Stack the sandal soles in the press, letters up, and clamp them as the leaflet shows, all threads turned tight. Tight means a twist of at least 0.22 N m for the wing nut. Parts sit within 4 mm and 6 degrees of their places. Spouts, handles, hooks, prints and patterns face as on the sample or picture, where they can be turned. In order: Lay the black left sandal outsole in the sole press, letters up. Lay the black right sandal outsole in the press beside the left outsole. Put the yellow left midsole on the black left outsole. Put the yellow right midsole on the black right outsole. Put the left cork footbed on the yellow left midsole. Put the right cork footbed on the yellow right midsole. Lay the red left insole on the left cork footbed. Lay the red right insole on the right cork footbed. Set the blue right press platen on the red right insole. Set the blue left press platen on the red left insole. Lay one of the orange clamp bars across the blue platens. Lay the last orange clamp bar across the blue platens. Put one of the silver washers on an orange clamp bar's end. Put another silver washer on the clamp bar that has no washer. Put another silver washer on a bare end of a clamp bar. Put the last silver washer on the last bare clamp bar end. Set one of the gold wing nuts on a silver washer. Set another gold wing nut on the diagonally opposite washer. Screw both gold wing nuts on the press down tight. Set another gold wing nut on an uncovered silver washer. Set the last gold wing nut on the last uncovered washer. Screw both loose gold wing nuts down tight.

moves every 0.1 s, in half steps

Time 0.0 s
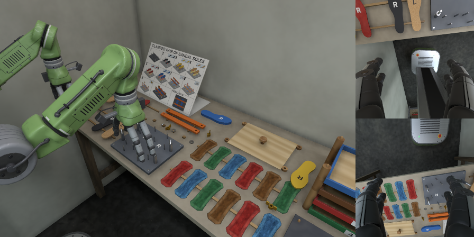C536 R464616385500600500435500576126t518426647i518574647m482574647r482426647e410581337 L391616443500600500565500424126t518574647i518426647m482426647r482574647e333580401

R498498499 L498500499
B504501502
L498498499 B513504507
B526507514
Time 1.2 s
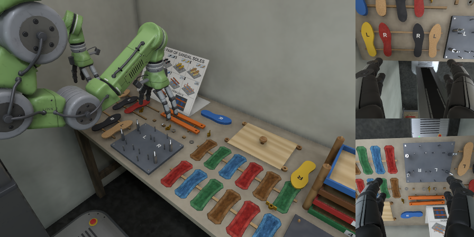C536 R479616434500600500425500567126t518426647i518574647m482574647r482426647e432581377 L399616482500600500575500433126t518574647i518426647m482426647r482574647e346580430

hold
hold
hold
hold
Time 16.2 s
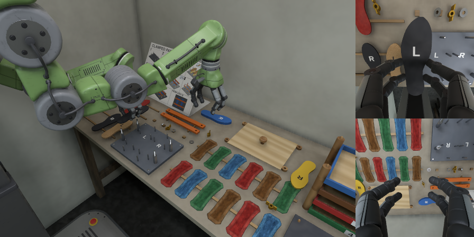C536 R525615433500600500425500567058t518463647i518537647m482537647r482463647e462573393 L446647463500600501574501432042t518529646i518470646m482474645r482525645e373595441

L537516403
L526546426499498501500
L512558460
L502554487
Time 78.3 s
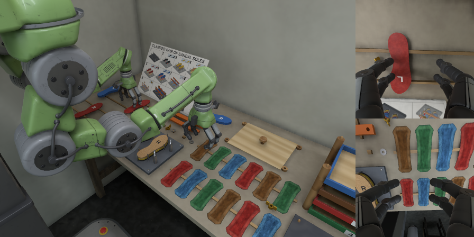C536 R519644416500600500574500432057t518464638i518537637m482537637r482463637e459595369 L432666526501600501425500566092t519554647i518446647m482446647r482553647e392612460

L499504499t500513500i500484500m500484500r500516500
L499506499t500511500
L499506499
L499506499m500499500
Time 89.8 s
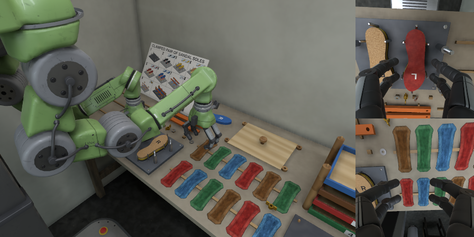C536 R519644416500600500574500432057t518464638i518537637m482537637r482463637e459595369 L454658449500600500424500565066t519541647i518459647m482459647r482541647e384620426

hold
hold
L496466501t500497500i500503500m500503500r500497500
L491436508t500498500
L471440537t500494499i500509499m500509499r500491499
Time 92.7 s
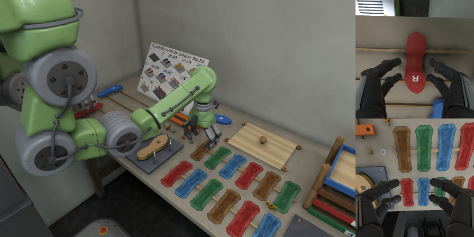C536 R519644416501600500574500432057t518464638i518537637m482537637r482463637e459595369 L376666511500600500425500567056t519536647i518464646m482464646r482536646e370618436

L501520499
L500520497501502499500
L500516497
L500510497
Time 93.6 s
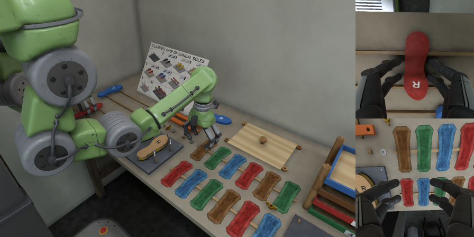C536 R519644416501600500574500432057t518464638i518537637m482537637r482463637e459595369 L376671511500600500426500567054t519535647i518465646m482465646r482535646e370620435

Lt500487499i500512500m500512500r500488500
Lt500490500i500511500m500512500r500489500
Lt500501500i500501500m500503500r500497500
L500500497t500499499i500505498m500509498r500491498
Lt500494497i500512496m500516495r500484495
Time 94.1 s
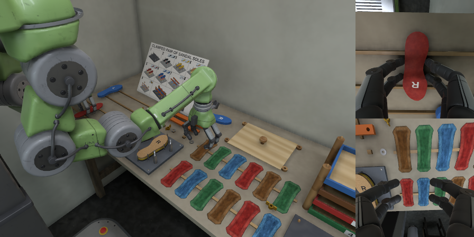C536 R519644416501600500574500432057t518464638i518537637m482537637r482463637e459595369 L376671511500600500426500567040t519528646i518472647m482469647r482531647e370620435

L500496500t500492497i500513496
L500470500i500511497
L507442496
L538428485
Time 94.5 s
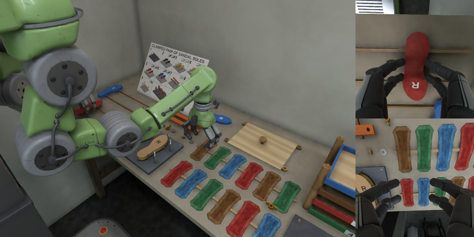C536 R519644417501600500574500432057t518464638i518537637m482537637r482463637e459595369 L377665511500600501426500567036t519526645i518474646m482470646r482531646e370618435

L574432474
L600452465
L614474460
L619484456
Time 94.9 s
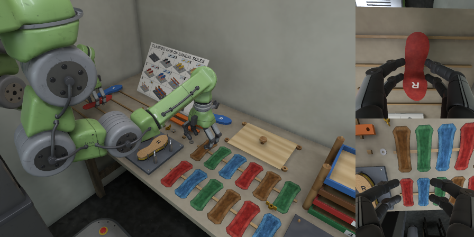C536 R519644416501600500574500432057t518464638i518537637m482537637r482463637e459595369 L397655504500600501426499567036t519526645i518474646m482470646r482531646e373615434

Re500502500 L616486450e521488497
L610488440
L605488428
L595488415
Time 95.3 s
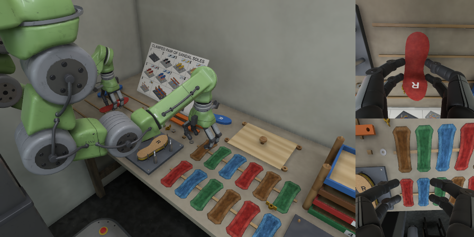C536 R519644416501600500574500432057t518464638i518537637m482537637r482463637e459595369 L421652492500600501426499567036t519526645i518474646m482470646r482531646e377614433

L586486407
L581486401
L578486401
L577488400
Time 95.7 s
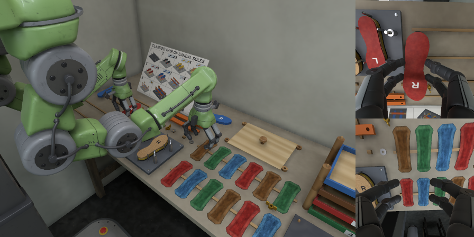C536 R519644416501600500574500432057t518464638i518537637m482537637r482463637e459595369 L439649472500600501426499567036t519526645i518474646m482470646r482531646e380613429

L578488398
L578486398
L578486398
L577490400
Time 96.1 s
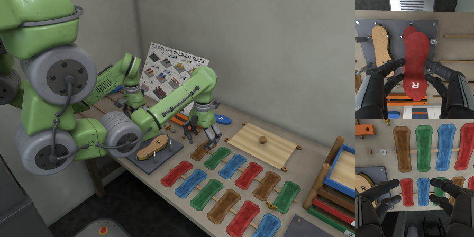C536 R519644416501600500574500432057t518464638i518537637m482537637r482463637e459595369 L456646450500600501426499567036t519526645i518474646m482470646r482531646e388612427

L575498404
L561526418
L544554442
L522564470
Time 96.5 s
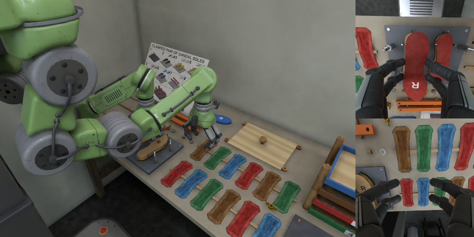C536 R519644416501600500574500432057t518464638i518537637m482537637r482463637e459595369 L470652433499600501426499567036t519526645i518474646m482470646r482530646e398615424

L505556490499498499500
L497532500
L497510500
hold
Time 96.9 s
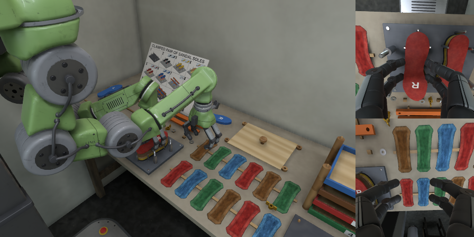C536 R519644416500600500574500432057t518464638i518537637m482537637r482463637e459595369 L470660432500600500425500567036t519526645i518474646m482470646r482530646e397619424

hold
L497502503
L497504505500498500500
hold
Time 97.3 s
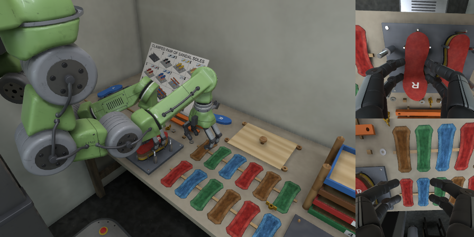C536 R519644416500600500574500432057t518464638i518537637m482537637r482463637e459595369 L470660432500600500425500566036t519526645i518474646m482470646r482530646e397619424

L499502501
L497514500
L497526500
L497520500
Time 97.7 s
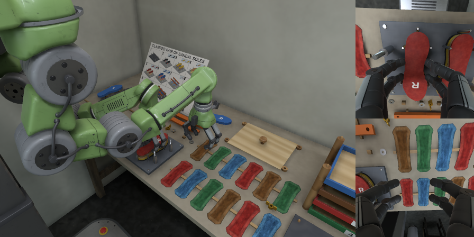C536 R519644416500600500574500432057t518464638i518537637m482537637r482463637e459595369 L470664432500600500425500566036t519526645i518474646m482470646r482530646e396620424

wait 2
L499498499t500496499i500508498m500511497r500488497
Lt500498499i500503499m500504499r500496499
Lt500501500i500499500m500499500r500501500
L497498500t500501500m500499500r500501500
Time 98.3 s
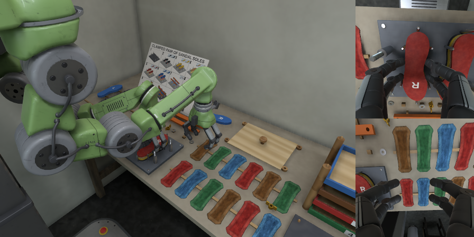C536 R519644416500600500574500432057t518464638i518537637m482537637r482463637e459595369 L471664432500600500425500566039t518527645i518473646m482468646r482532646e396620424

L497496500t500502500i500498500m500498500r500501500
L497490500t500502500i500498500m500498500r500502500
L497470503t500506500i500493500m500495500r500505500
L492448509m500496500r500504500
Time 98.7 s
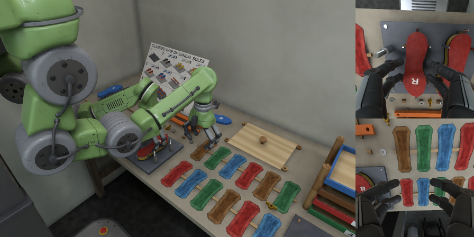C536 R519644416500600500574500432057t518464638i518537637m482537637r482463637e459595369 L470660433500600500425500566047t518531645i518469646m482465646r482535646e397619424

L474442540t500505501i500494501m500498500r500502500
L455448573t500503501
L442464594
L436476603i500499500
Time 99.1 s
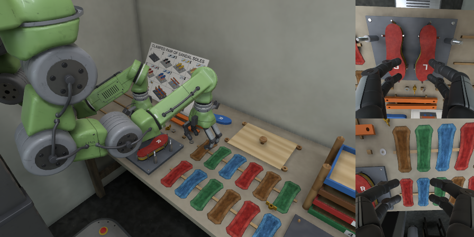C536 R519644416500600500574500432057t518464638i518537637m482537637r482463637e459595369 L461650449501600500425500566055t518535646i518465647m482464646r482536646e393616428

L434482607
L434484607
L435486604
L435486604
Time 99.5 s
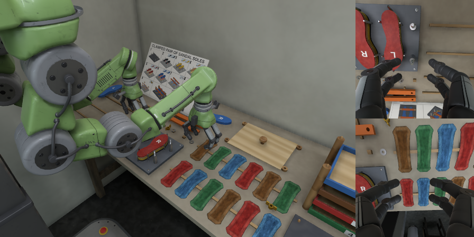C536 R519644416500600500574500432057t518464638i518537637m482537637r482463637e459595369 L447647471501600500425501566056t518536646i518464646m482464646r482536646e387613432

L436486603
L439486597
L449488583
L461490564
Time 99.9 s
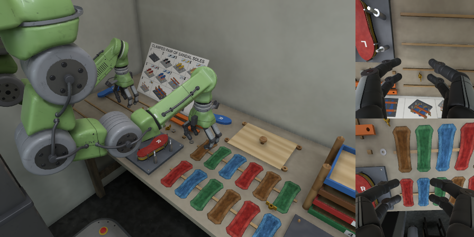C536 R519644416500600500574500432057t518464638i518537637m482537637r482463637e459595369 L436644491500600500425501566056t518536646i518464646m482464646r482536646e386609438

L478496536
L491498511
hold
hold
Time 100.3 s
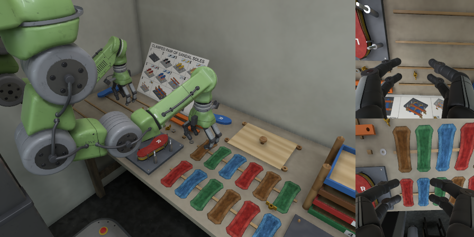C536 R519644416500600500574500432057t518464638i518537637m482537637r482463637e459595369 L434644494500600500425500566056t518536646i518464646m482464646r482536646e385608440

hold
hold
B503500500
B512498500
B524495500
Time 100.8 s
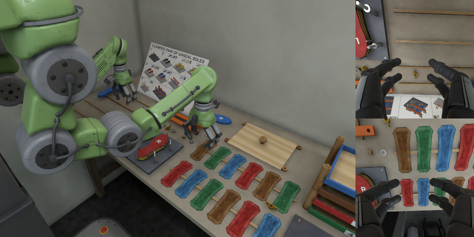C536 R520643417501600501574500432057t518464638i518537637m482537637r482463637e461595370 L435643495500600501425500566056t518536646i518464646m482464646r482536646e387608441

B536493500
B544492499
B548491499
B548491500
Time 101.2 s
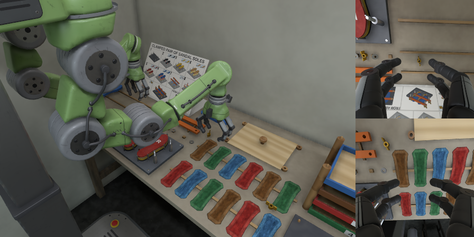C536 R535644428500600500574500432057t518464638i518537637m482537637r482463637e475595381 L450644506500600500425500566056t518536646i518464646m482464646r482536646e402608452

B543492500
B535493500
B523495500
B511498500
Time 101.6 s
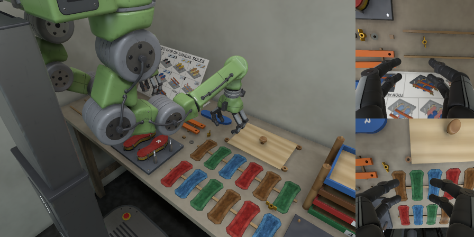C536 R548644438500600500574500432057t518464638i518537637m482537637r482463637e487595390 L463644516500600500425500566056t518536646i518464646m482464646r482536646e414608461

hold
hold
hold
hold
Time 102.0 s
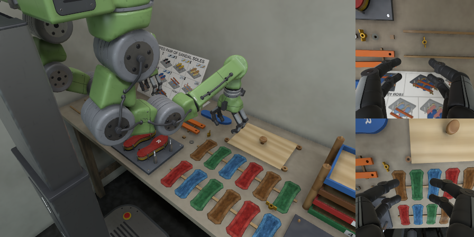C536 R547643438501600501574500432057t518464638i518537637m482537637r482463637e488595391 L462643515500600501425500566056t518536646i518464646m482464646r482536646e414608462

hold
hold
hold
hold
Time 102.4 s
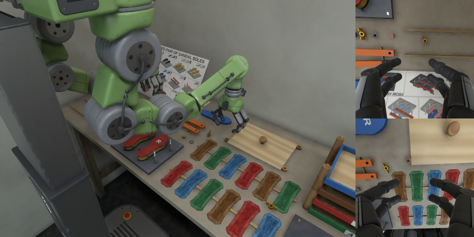C536 R549644439500600500574500432057t518464638i518537637m482537637r482463637e488595391 L463644516500600500425500566056t518536646i518464646m482464646r482536646e415608462

hold
hold
Rt500496502i500503503m500503503r500496503
Rt500485507i500514508m500514508r500486508
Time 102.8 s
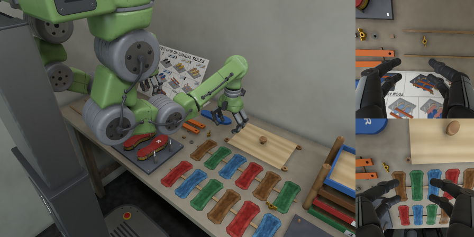C536 R548644438501600500574500432059t518463638i518537638m482538638r482462637e488595391 L463644516500600500425500566056t518536646i518464646m482464646r482536646e415608462

Rt500474509i500524510m500524510r500476510
Rt500471507i500530507m500530507r500470507
Rt500477502i500520503m500520503r500480503
Ri500514500m500514500r500486500
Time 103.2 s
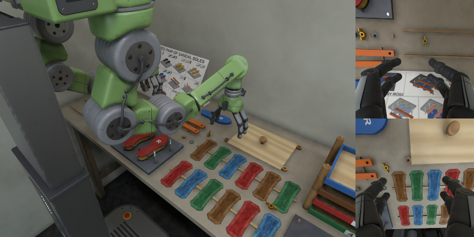C536 R548644438500600500574500432121t518431647i518568648m482568647r482432647e488595391 L463644516500600500425500566056t518536646i518464646m482464646r482536646e415608462

Rt500495499i500506499m500506499
hold
hold
R495510531500508500500t500503501i500499500m500499500r500502500
